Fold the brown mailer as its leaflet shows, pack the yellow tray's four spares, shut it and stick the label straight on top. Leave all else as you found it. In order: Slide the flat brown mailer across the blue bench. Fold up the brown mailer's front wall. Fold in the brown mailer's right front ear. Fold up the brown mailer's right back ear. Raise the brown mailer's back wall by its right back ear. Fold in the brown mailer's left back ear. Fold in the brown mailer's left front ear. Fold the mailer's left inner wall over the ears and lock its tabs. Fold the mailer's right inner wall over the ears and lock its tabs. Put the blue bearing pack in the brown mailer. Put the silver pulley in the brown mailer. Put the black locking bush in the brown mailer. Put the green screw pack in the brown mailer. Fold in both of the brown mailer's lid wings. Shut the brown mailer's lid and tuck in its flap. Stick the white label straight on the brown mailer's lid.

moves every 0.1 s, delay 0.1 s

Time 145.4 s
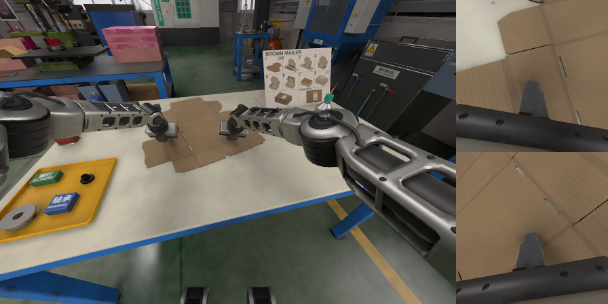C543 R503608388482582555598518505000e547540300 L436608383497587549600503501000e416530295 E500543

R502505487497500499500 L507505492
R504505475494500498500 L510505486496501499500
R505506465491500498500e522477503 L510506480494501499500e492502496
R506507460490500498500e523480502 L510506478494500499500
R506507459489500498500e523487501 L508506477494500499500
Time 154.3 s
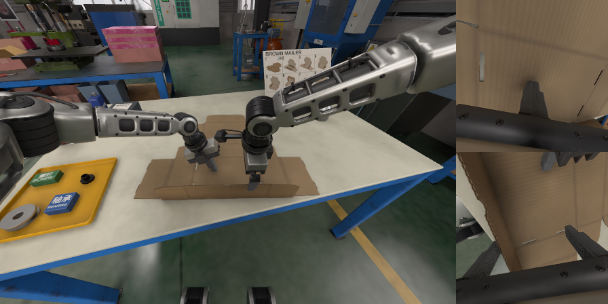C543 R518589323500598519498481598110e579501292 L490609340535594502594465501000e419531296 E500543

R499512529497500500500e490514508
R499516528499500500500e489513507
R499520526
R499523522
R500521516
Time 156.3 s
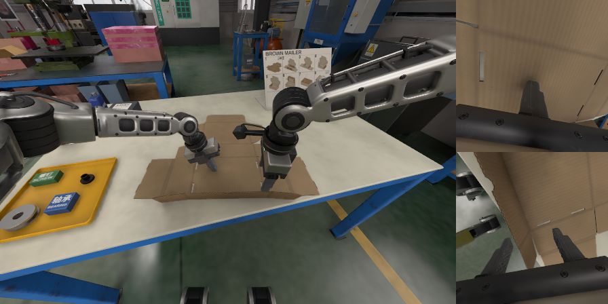C543 R528584310495599510511491599055e591498285 L489609340535594502594465501000e418531296 E500543

R528502480494516508460e542516474
R528502481493515508470e542522471
R526505482493515508500e540528469
R523508484494516508500e535528468
R519514487494516507500e526524473
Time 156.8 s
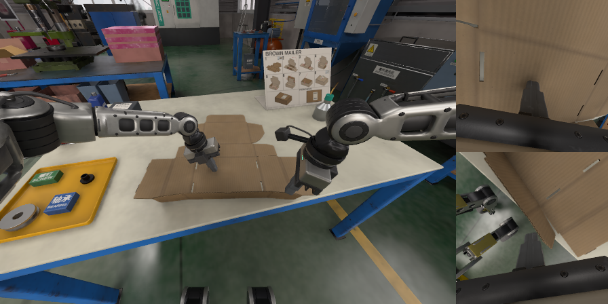C543 R543585299481598503540505592000e613508270 L490609339535594502594465501000e419531296 E500543

R513520491493515507500e519524479
R507527496493515508500e514526485
R504530503494515508500
R504520517496511505500
R504507531498506503500
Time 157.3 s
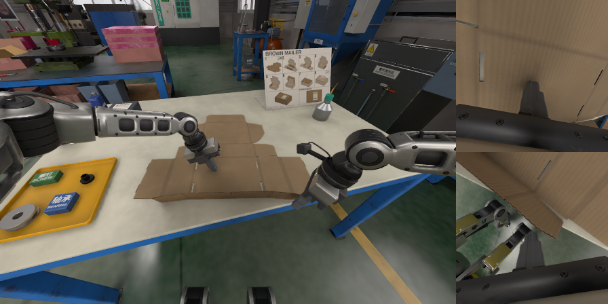C543 R548598298467594499563523574000e623522261 L490609340535594502594465501000e419531296 E500543

R502497540
R498492542
R487491541e479491529
R476491537
R466493526
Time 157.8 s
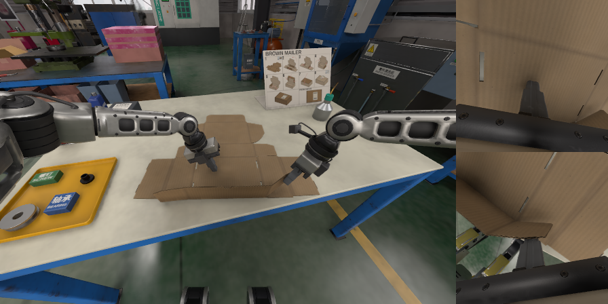C543 R544594319466594499564524573000e613519274 L490609340535594502594465501000e419531296 E500543

R460497513
R457502500
R458507490e477496519
R464514480e478495516
R470514478e483498512
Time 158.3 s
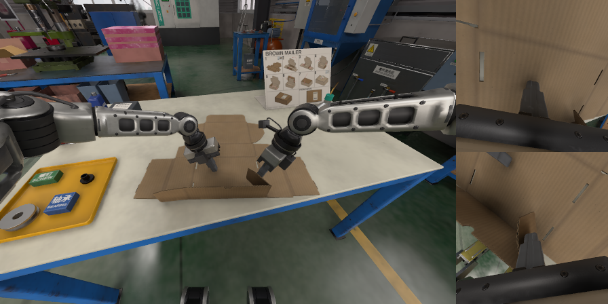C543 R523596317466594499564524573000e600517286 L490609339535594502594465501000e419531296 E500543

R478494497e487495508
R487471520499501500500
R500463532499504499500
R511469534498507498540
R517483531497511497540
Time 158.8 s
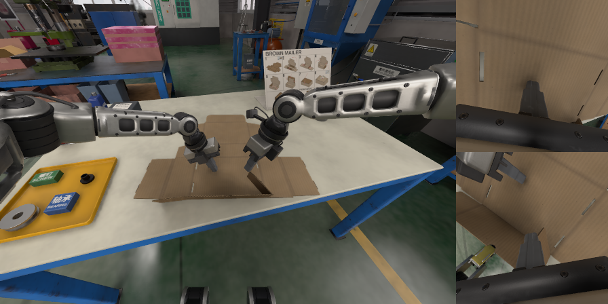C543 R518586323467594500567523570000e595514289 L490609340535594502594465501000e419531296 E500543

R519496527496515495540
R519504524496518494532e494495502
R518506523496518494500e492495503
R517506522496518495500
R517506522496518495500
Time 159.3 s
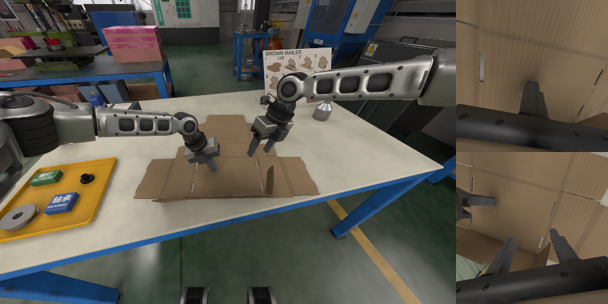C543 R527584337476597501586521546060e593512290 L490609340535594502594465501000e419531296 E500543

R518506522496518494500
R518507522497518494500
R520510526497517494500
R522515530496516495500
R523522535497512496500e478518513
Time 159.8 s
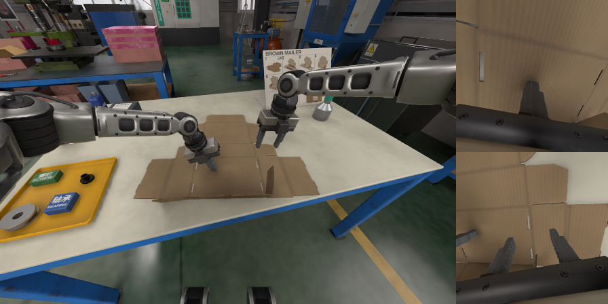C543 R538587349487599501598513514060e587513293 L490609340535594502594465501000e419531296 E500543

R522528538499507497500
R518528535500503498500
R515525529500501498500
R512522525
R508515517
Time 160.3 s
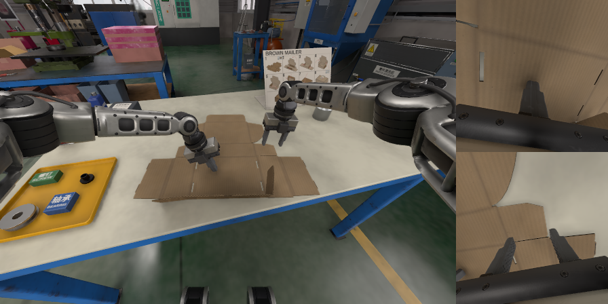C543 R548600366491600499600509503060e574527299 L490609339535594502594465501000e419531296 E500543

R503507507
hold
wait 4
R500502501
hold
hold
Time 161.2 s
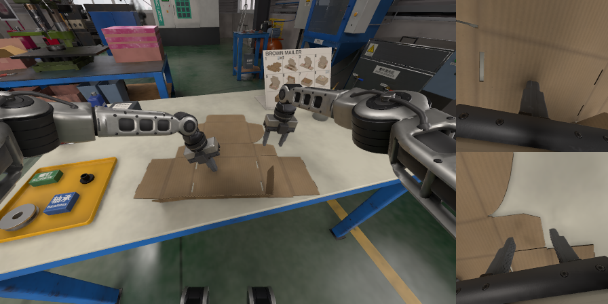C543 R549603369491600500600509504060e568532300 L490609340535594502594465501000e419531296 E500543

hold
R500512498500501500500
R500521496
R500519497
R498512500
R495506501
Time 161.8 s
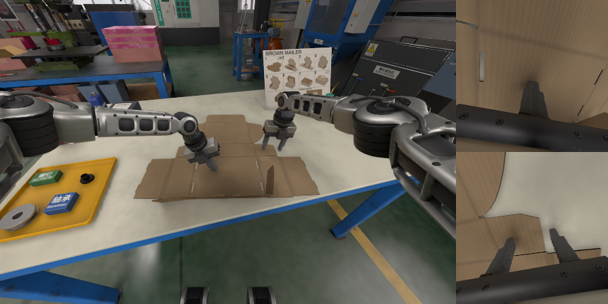C543 R549609367492600500600508503060e569535300 L490609339535594502594465501000e419531296 E500543

R491504501
R489503501
R490502500
R495497500500500503500
R498491501499500504500
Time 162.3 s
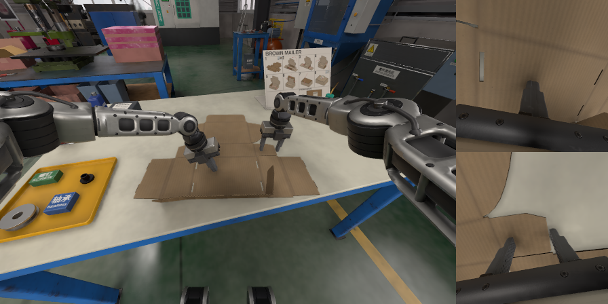C543 R546609367493600500600507503060e567535300 L490609340535594502594465501000e419531296 E500543

R496483501499500506500
R494477501500500508500e512485499
R490475501500500509500e511484498
R490477501499500508500e508489499
R498484501499500507500e509494497
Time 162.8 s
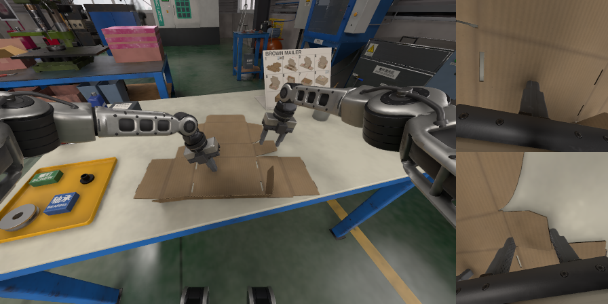C543 R544598367481598500598519502060e573529299 L490609340535594502594465501000e419531296 E500543

R508493501500500506500e512498497
R513509501500500504500e509506499
R510523502500500503500
R508530502499500502500
R507528501499500503500
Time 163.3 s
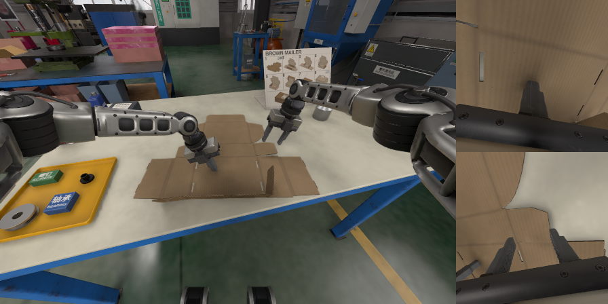C543 R548600367472596500596528502060e575533299 L490608339535594502594465501000e419531296 E500543

R499517500500500504500
R490503501500500506500
R486485501500500509500
R485473501500500511500
R480469501500500507500
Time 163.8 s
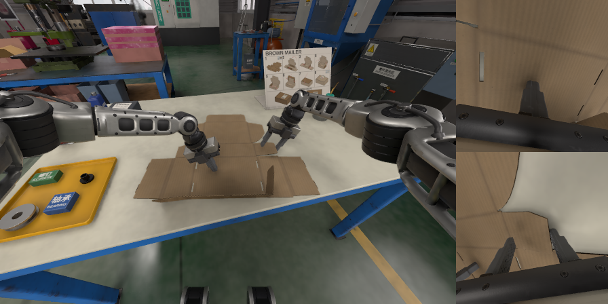C543 R546603367464593500593536502060e576536298 L490609339535594502594465501000e419531296 E500543

R473474500500500500500e497479502
R468481500501500494500
R468487500502501490500
R467495500503501488500
R466501500503501488500
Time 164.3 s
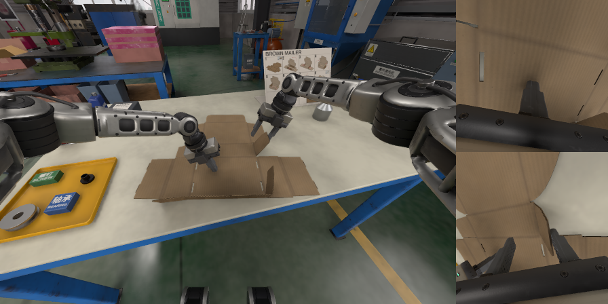C543 R531590367468595502595531502060e571525300 L490609340535594502594465501000e419531296 E500543

R466507500503501490500
R467512500503501492500
R470519501503500496500
R473525501503500498500
R479530500502500498500
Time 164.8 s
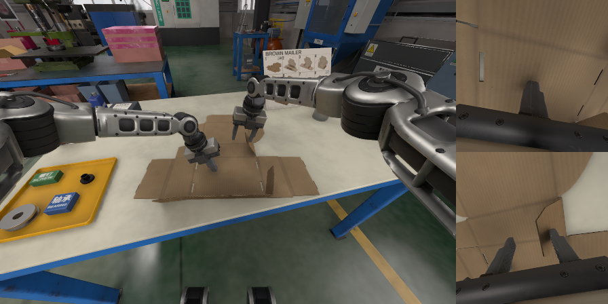C543 R515595367482598508598517502060e559526301 L490609340535594502594465501000e419531296 E500543

R484530500501501497500
R491513501497507500500
R496492501494513504500e492498499
R500482501493516505500e498493500
R501481501493516505500e498493501
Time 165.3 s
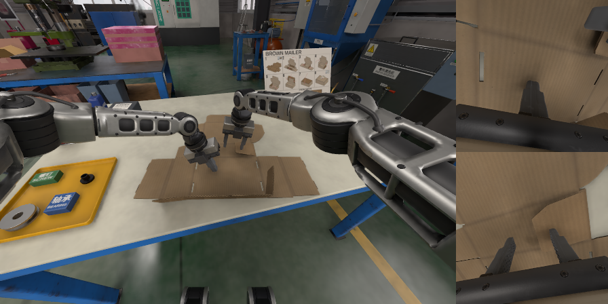C543 R507602366484598507598517492060e549532301 L490609339535594502594465501000e419531296 E500543

R501482501492516505500e495495500 Le502506501
R500483501492516505500
R499483501492516505500
R500481502493516505500
R502484501492516505500
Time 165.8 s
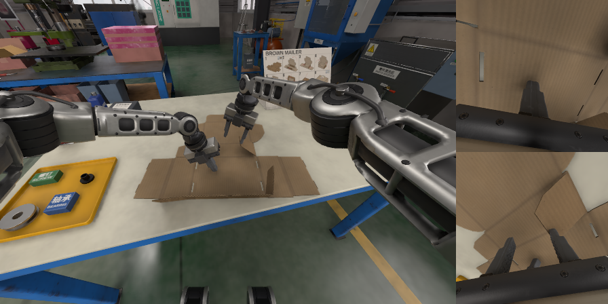C543 R507591366475597499588522457060e548529300 L490609339535594502594465501000e419531296 E500543

R504486501492516505500
R506489502492516505500
R509490503493515505500
R512494502492515505500
R515496502492516504500 L500512497
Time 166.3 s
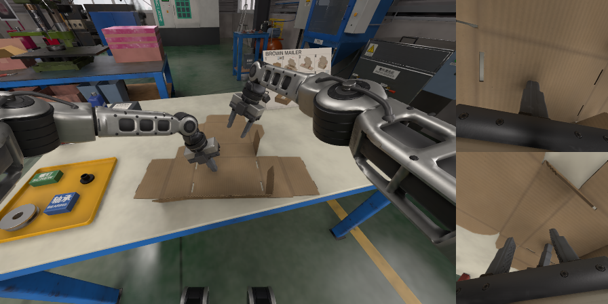C543 R511583367465594495569522431060e551528301 L490609340535594502594465501000e419531296 E500543

R517500502492516504500 L504499497
R519500503493516505500 L512486497
R519500503493516505500 L528484500
R519500502493516505500 L539492502500499500500
R518503502493516505500 L544502502e537501510
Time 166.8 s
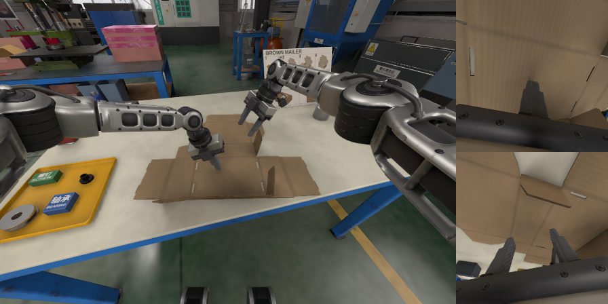C543 R520582367455589494543516411060e562528301 L498604339534594501594466501000e426529298 E500543

R517504502493516505540 L540506503
R513507501492515505540 L525510502
R509510501492515505529 L508514500
R505515501493516505500 L500516500
R502517500494515504500 L499515500
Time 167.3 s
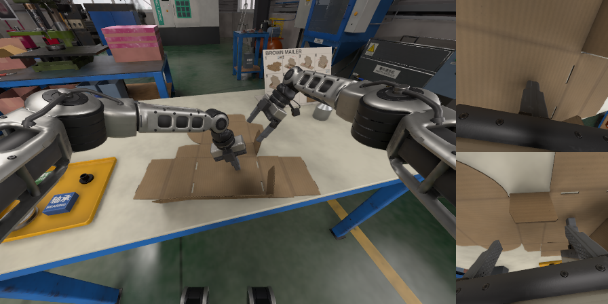C543 R527586368446584497514505401110e571532299 L511608339534594501594466502000e437532300 E500543

R501512501496509502500 L499515500
R500506501498503501500 L499515500
R500502502
hold
hold
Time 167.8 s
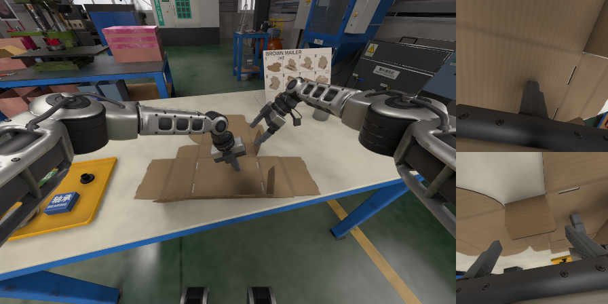C543 R528589368443582499502500400110e572534299 L511609340535594501594465502000e437533301 E500543

R500512501500500508500
R499522499500500515500
R499524496499502517500
R497515494499504517500
R497502491499507515500e536517484
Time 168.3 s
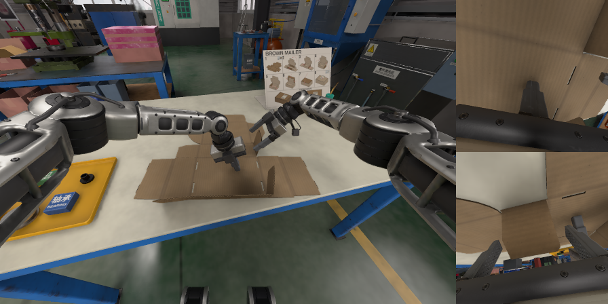C543 R527596367427569500500500400110e577544297 L511609340535594501594465502000e437533301 E500543

R496491489499510513500e546512478
R495485486499512513500e546511476
R495486484499511514500e539513475
R496487481498508516500e531516475
R497487479496505517500e523519476
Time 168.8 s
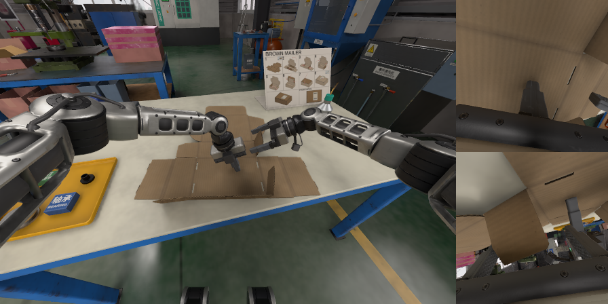C543 R525591361415550515483499402110e596549287 L511609340535594501594465502000e437533301 E500543

R498489477496502518500e518522475
R500490475496500518500e513525476
R502493472497497518500e509527475
R504496469498493517500e504529476
R505500466495490515500e500527479
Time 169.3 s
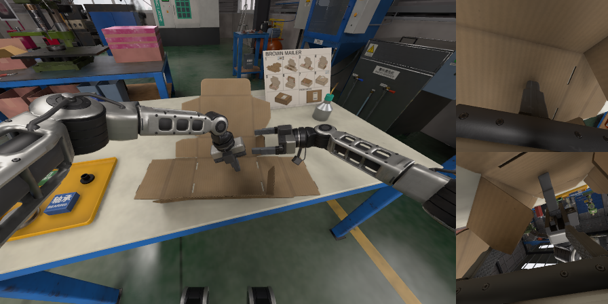C543 R525582347403517517481491402110e606564271 L511609340535594501594465502000e437533301 E500543

R506503465492489513500e498524482
R506508466488489510500e497520483
R505511468487490506500e498517484
R503514474496493502500e499513486
R501515483507496501500
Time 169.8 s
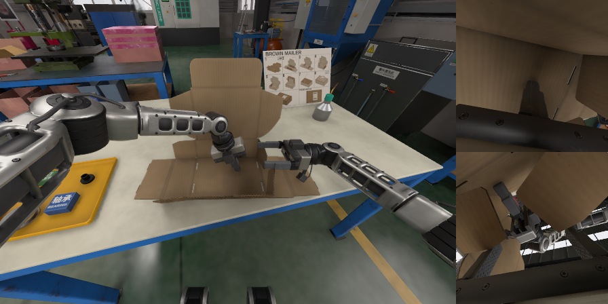C543 R528582331400501501499477403110e605572263 L511609340535594501594465502000e437533301 E500543

R499512496512498501500
R499511508511499500460
R499515512506500499460
R499522509499500498461
R499518504497499499500
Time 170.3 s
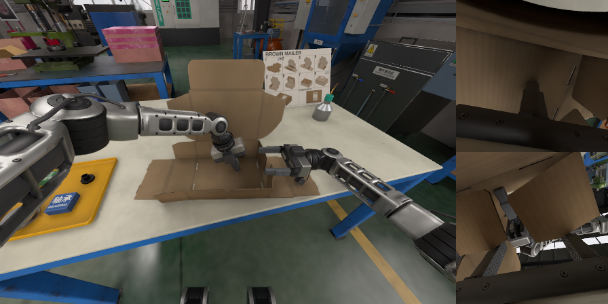C543 R529587331400499498502493400068e602576264 L512609340535594501594465502000e437533301 E500543

hold
R499515502
hold
hold
hold
L494496500499499500500
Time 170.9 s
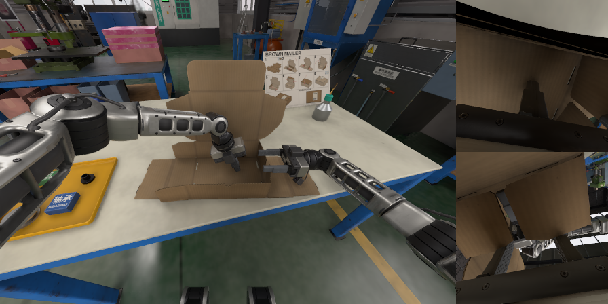C543 R528587331400498497503493400067e601576264 L511609340535594502594465502000e437534301 E500543

L487479501500499498500
Re498502500 L471478502502499495500e463486493
L458488502503499493500e451493487
L452498502502498491500e449502483
L452499503502498491500
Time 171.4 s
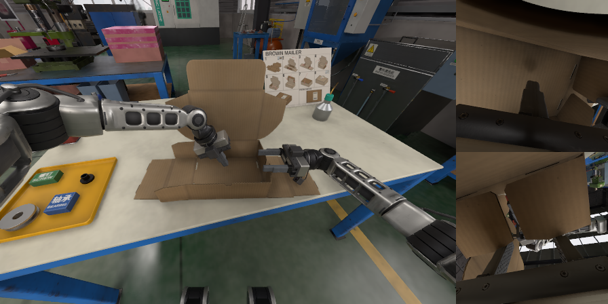C543 R528587331400498497503493400067e601576264 L497602340542591505591458502000e422529298 E500543

L452499503503498491500
L452499503503498491500
L452499503503498491500
L452499502503498491500e466508470
L452500502502498491500
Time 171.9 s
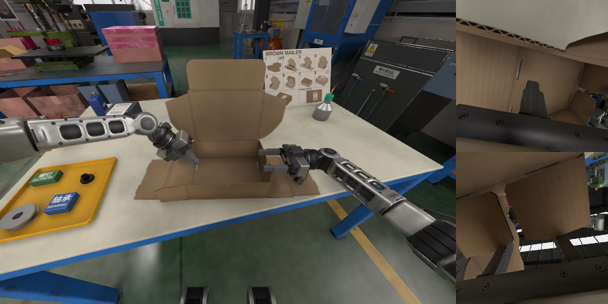C543 R528587331400498497503493400067e601576264 L469600341558580513581441503000e394535280 E500543

L452499503502498492500
L452499504503499492500
L454499507503499492500
L463500520502499493500
L475500535501499495500
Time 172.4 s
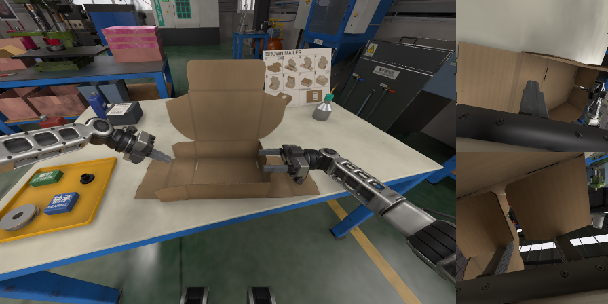C543 R528587331400498497503493400067e601576264 L446599343568571518572430502000e385539269 E500543

L487501545e527507531
L498502547e536505536
L514501535e531502528
L528501520
L533501513
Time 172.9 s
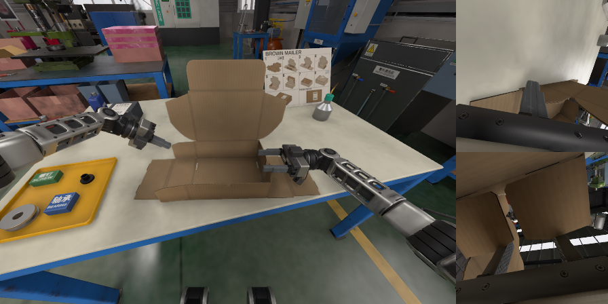C543 R528587331400498497503493400067e601576264 L446599363571568519569428502000e400543284 E500543

L531501509501499500500
L517501491502498500500
L503501470502497501500
L500500460503496502500e461487466
L507500460504496503500e468485468
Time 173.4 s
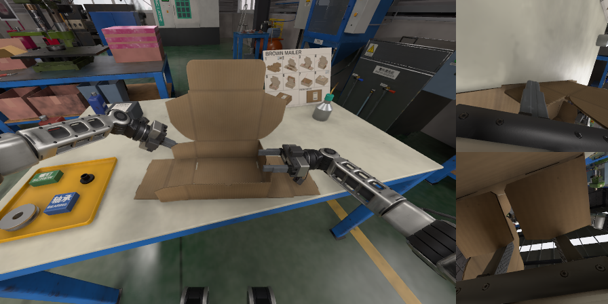C543 R528587331400498497503493400066e601576264 L454598355569569525570429502000e392541277 E500543

L517501465505495505500e479483478
L527500471505495505500
L536500479504496505500
L540500489502498505500
L541501501500499506500
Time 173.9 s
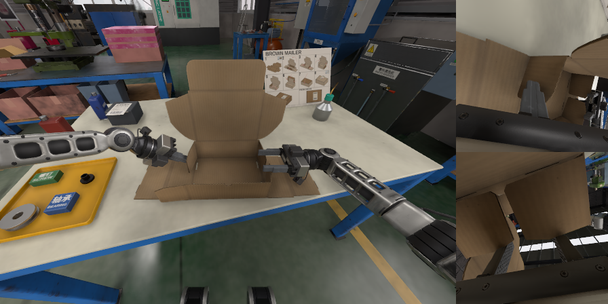C543 R528587331400498497503493400067e601576264 L469598341560572536577436502000e389531275 E500543

L540502512500500507500e532486533
L535503524500500506500e538491534
L527503529499500505500
L515502520499500503500
L503501506
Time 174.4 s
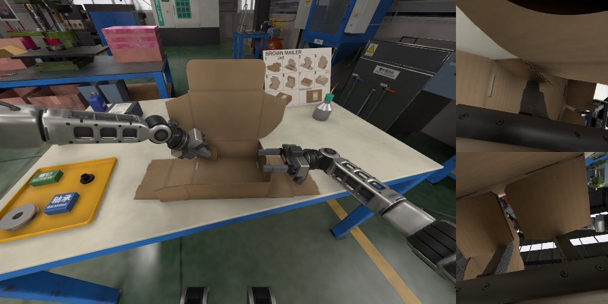C543 R528587331400498497503493400067e601576264 L485598350552577536582444502000e403527288 E500543

L487500487500500498500
L474500474500500495500
L463500476500499493500
L458501484499500493500
L457502486496503496500
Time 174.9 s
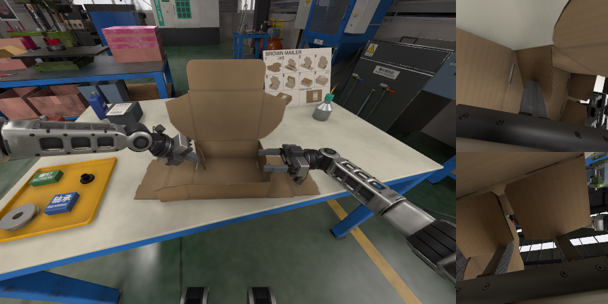C543 R528587331400498497503493400067e601576264 L470597341558573536578437502000e390530276 E500543

L458503482493505500500
L461503476490507503500e484499477
L464504471488509506500
L466503468487510507500
L468503466487509507500
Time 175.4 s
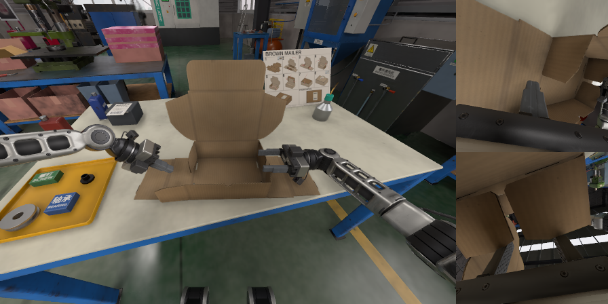C543 R528587331400498497503493400067e601576264 L450599327557581514581442503000e380531263 E500543

L476503461490507505500
L485502455494505504500
L493502453497502502500
L501501456
L515501471
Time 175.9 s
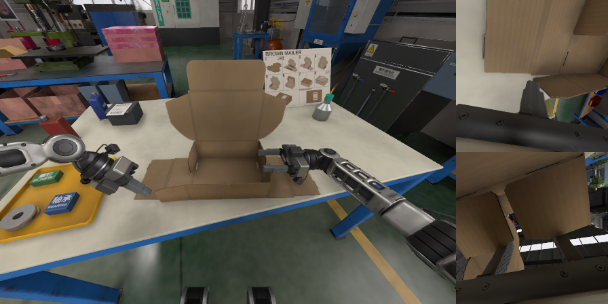C543 R528587331400498497503493400067e601576264 L443599303553585502585447502000e374531246 E500543

L528501488
L534501496e506498522
L532500500e508497525
L517499516500500501500e509497526
L503500533499500502500
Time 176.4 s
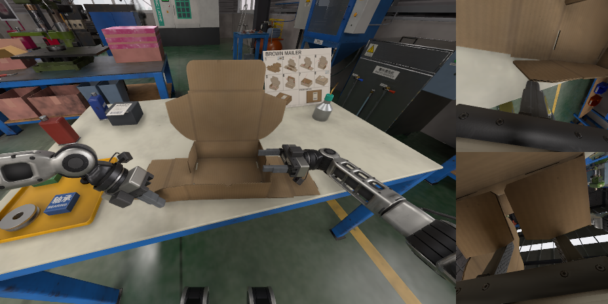C543 R528587331400498497503493400067e601576264 L456599301552585502585448502000e377529255 E500543

L501500541499500503500
L507500540500500504500
L517500536500500505500
L526500531500500505500
L533500522500500506500e529493536
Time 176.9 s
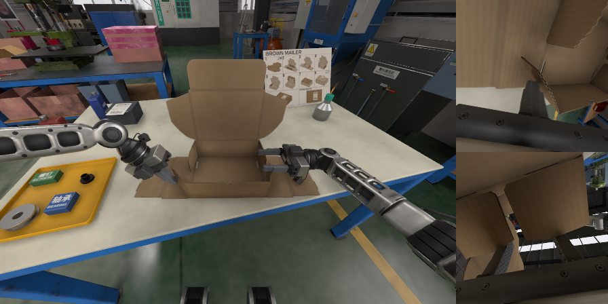C543 R528587331400498497503493400067e601576264 L461598319547588501588453502000e384528269 E500543

L536500513500500506500e528490531
L538501501500500505500e527490526
L537501491500500505500
L533502481500500505500
L527502476500500504500
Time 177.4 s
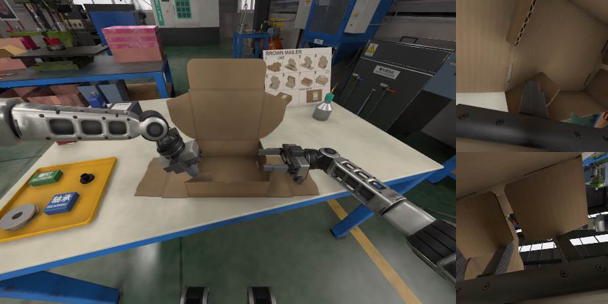C543 R528586331400498497503493400067e601576264 L482598318536593501593464502000e402523287 E500543

L516502483
L503501497
L486500514499500497500
L469500528500500495500
L456501524500500494500
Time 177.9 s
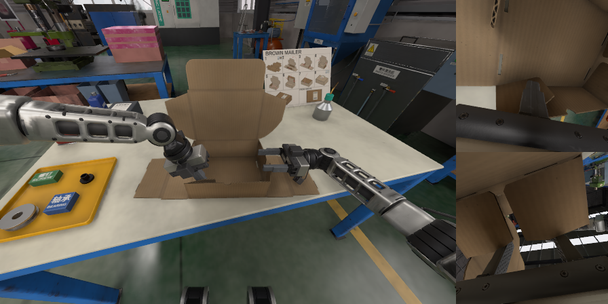C543 R528586331400498497503493400067e601576264 L480598320538593501593462502000e400524285 E500543

L454501512500500494500e470507473
L470501504500500496500
hold
hold
hold
